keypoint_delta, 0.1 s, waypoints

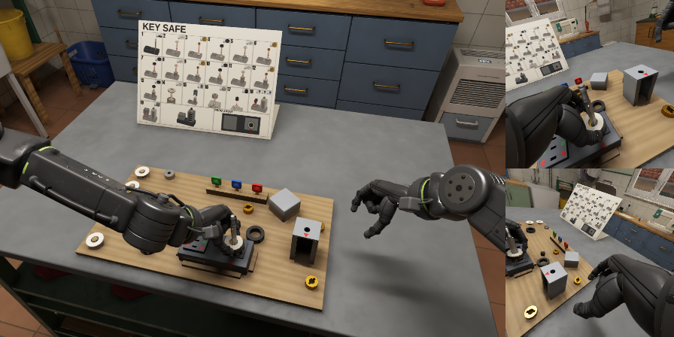R 195 496 390, -40 91 -8, -19 0 98, 30, tips 13 10 105, 13 69 105, 6 36 62, -8 34 56, -18 33 50. L -41 562 392, 44 89 -11, -24 0 -97, 19, tips 12 -18 104, 13 -60 105, 5 -38 52, -8 -36 47, -18 -35 43. Base. Camera 638, 0 69 73, 100 1 0

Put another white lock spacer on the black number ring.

R499500500500500505502500496t500500500i500500500m500500500r500500500l500501499 L500501500503499515496499486t502488497i501513498m500501500r500500500l501501501 B500500500
